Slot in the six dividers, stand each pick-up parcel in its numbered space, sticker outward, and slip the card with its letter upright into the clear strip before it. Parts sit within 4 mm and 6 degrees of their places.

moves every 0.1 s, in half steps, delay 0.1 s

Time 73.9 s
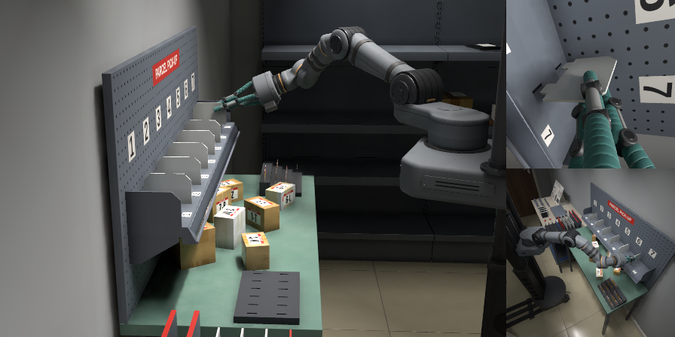C517 R469609776407537505465419452007e565554728

R496510501
R498510501498500501500
R500512500
R500512500
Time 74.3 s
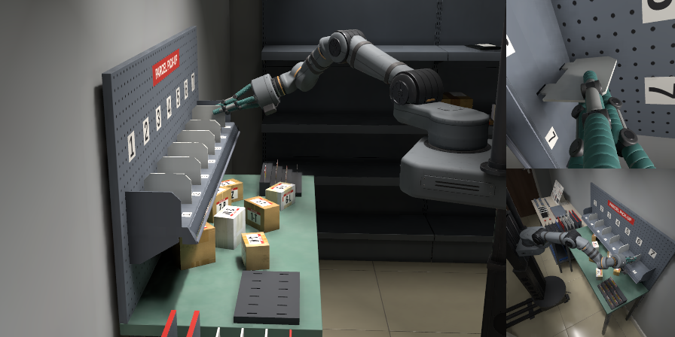C517 R469611776407537505465419453007e564557729

R500510500
R500510500
R500512500
R500512500
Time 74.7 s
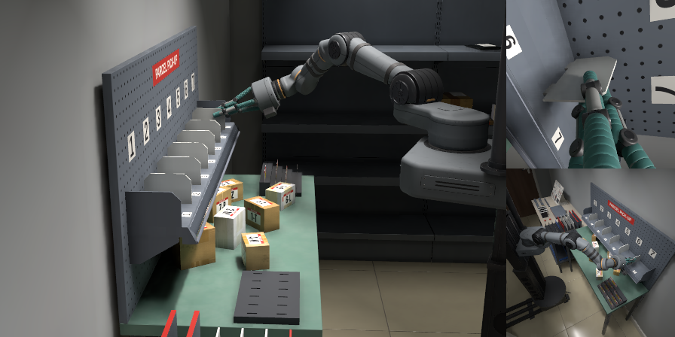C517 R469614777407537505465419453007e564558729

R500508500
hold
hold
R500502500500500500521
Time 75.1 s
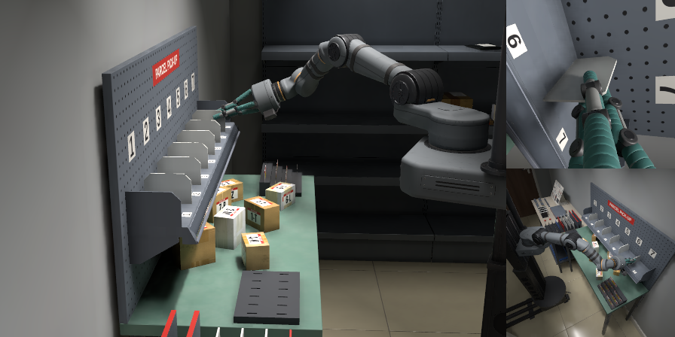C517 R469615777407537505465419453007e564559729

hold
hold
hold
hold
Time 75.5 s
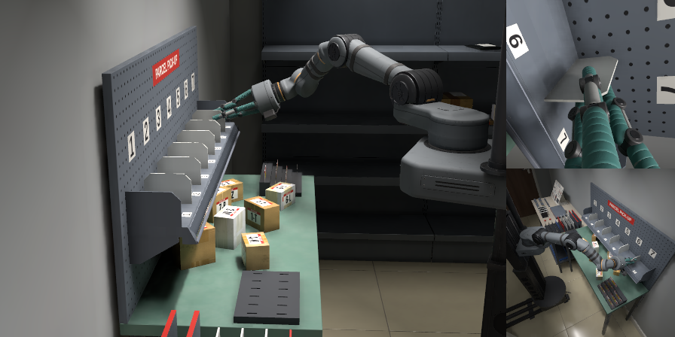C517 R469615777407537505465419453026e564559729

R500500500
hold
hold
hold
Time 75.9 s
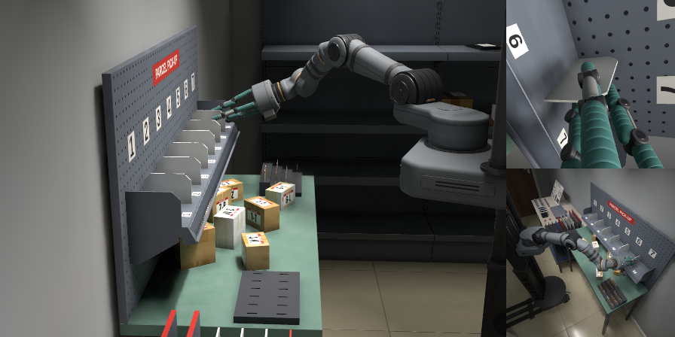C517 R469615777407537505465419453028e564559729

hold
R501500502
hold
R502500501
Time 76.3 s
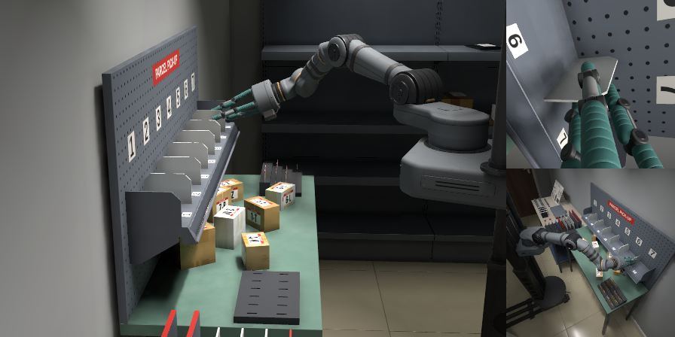C517 R469615777407537505465419453028e564559729

hold
hold
hold
hold
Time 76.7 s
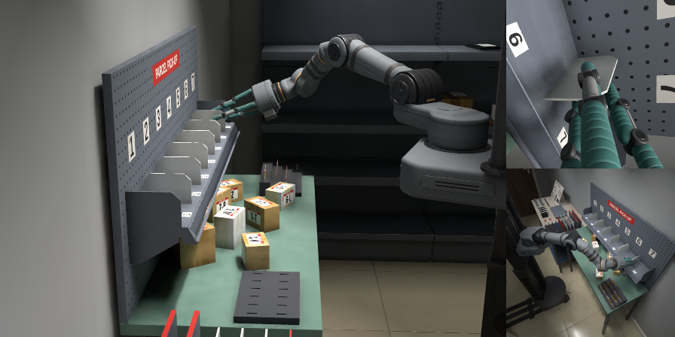C517 R469615777407537505465419453028e564559729

hold
R535486498
R567472495502500499540
R577472493507494496540
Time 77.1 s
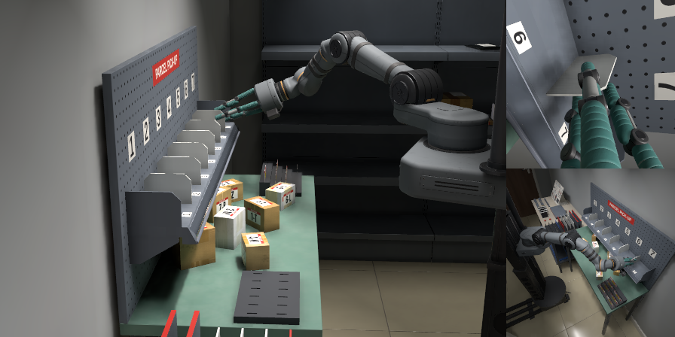C517 R476612777407537506465419452028e568553730

R563484486514486490540
R543504477526472480540
R532522466537458471540
R533534455544448465536
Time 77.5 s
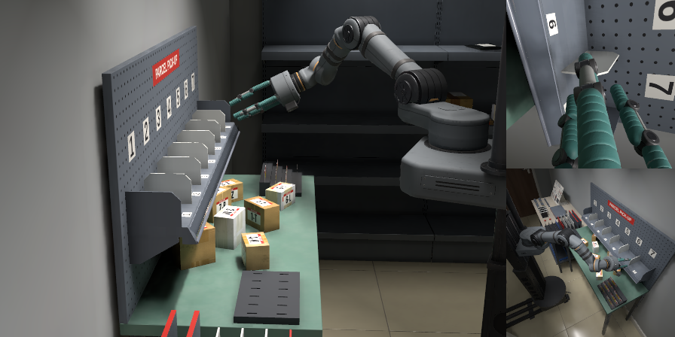C517 R487612772413549497466435432058e574546729

R538542450547442462500
R539546447549440459500
R539548447546438458500
R538548450544438456500
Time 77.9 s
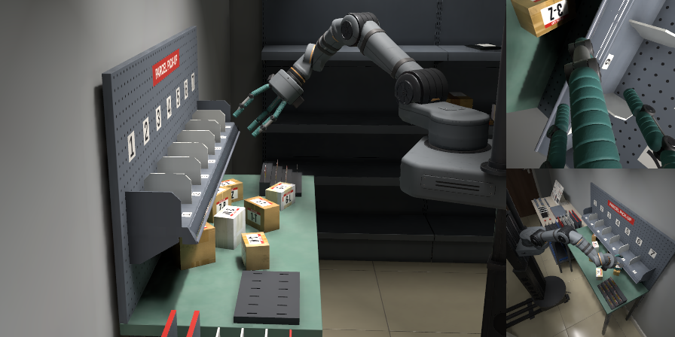C517 R495622761436575485489472405085e570543726

R538546452543438454500
R538546452541436453500
R539544454539434454500e450492456
R538544458534436453500e447498455
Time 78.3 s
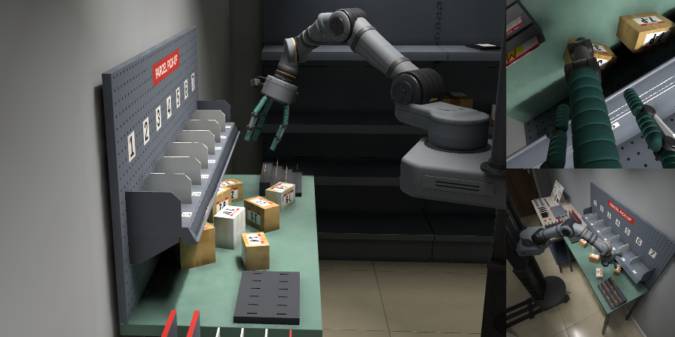C517 R504632751472595490532500405085e561540717

R538542460534436451500
R535540461531434449500
R530538460531434449500
R531538462529436450500
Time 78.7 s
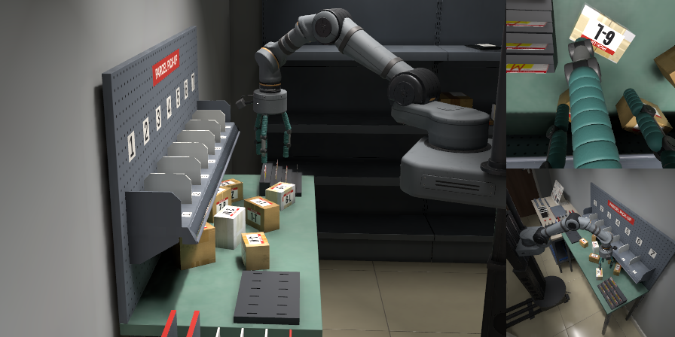C517 R512641743508599509574500432085e548540705

R529536465529436448500
R524536466530438446500
R513536465532440445500
R497532468536448450500
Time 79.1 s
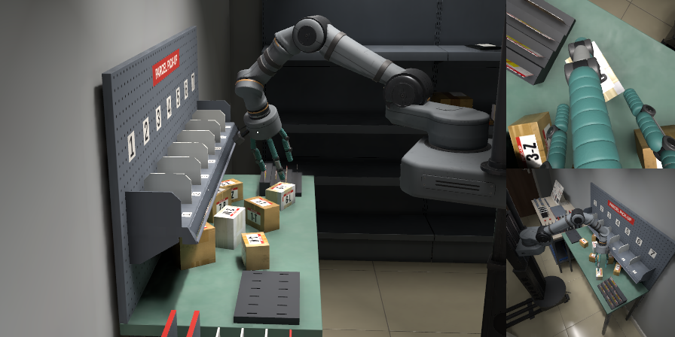C517 R517649736533585541593478470085e533547690

R482526474536458458500
R485518485524476474500
R497512497511490488500
R503506503
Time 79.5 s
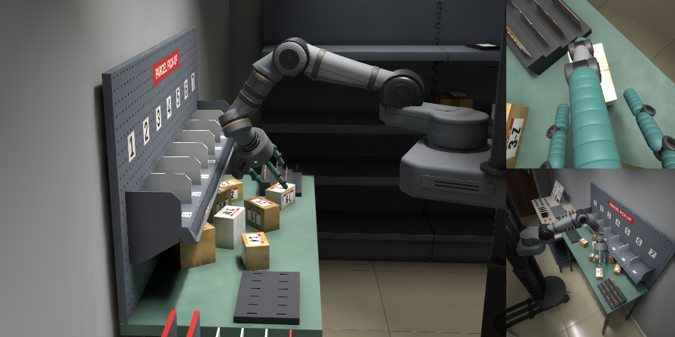C517 R515652733539568562591463484085e523557678

R502504499502498499500
hold
hold
R507514510
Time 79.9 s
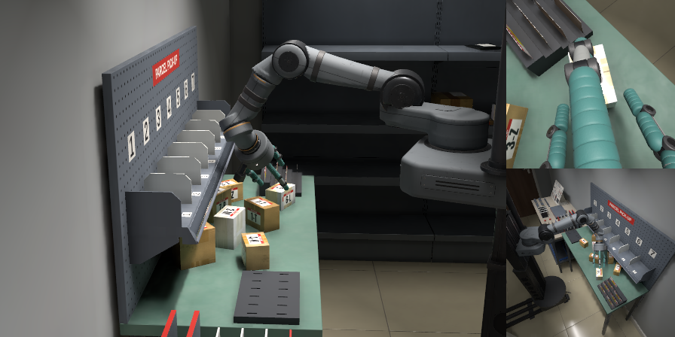C517 R515653733538567563591463484085e522558678

R513528523500502500500
R517534530
R517534529
R514524521
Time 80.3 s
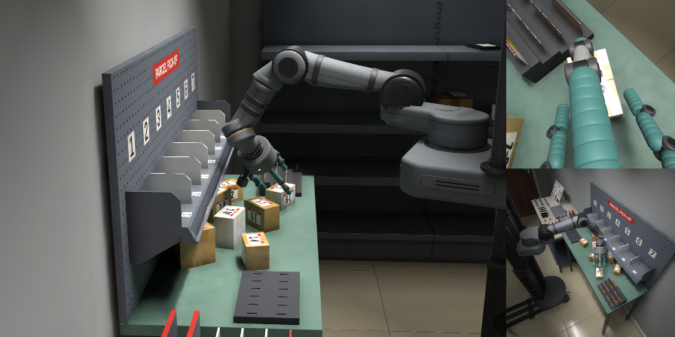C517 R518660739539567563591462483085e523563682

R508512512
hold
hold
R500500500
R500500500500500500474
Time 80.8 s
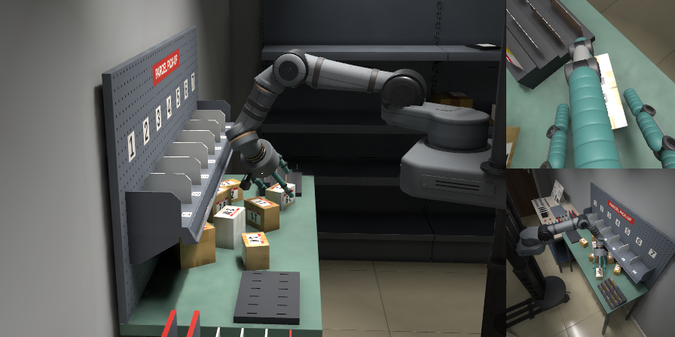C517 R519661740539567563591463483085e523564684

hold
hold
hold
hold
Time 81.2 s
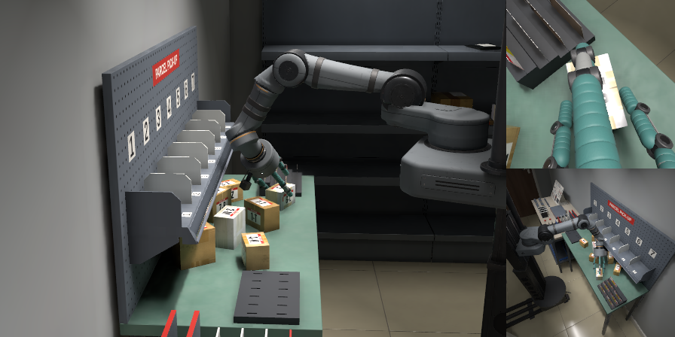C517 R519661740539567563591463483067e523564684

hold
hold
hold
R500500500500500500493
R500500500500500500504
